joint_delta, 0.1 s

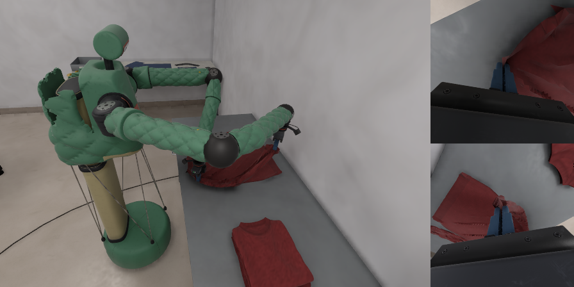R joints 101 46 -104 89 97 -83 -107, 873 -310 1131, 0 1 -100, -52 -86 -1, 3. L joints 96 -4 -126 112 80 -54 86, 474 -201 847, 1 0 -100, 52 85 0, 2. Torso joints 778. Base. Camera 317 -1151 1814, 21 79 -58, 98 -21 5

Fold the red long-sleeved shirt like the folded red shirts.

R500499501500500499501499 L500500500500500500500501 B500500500
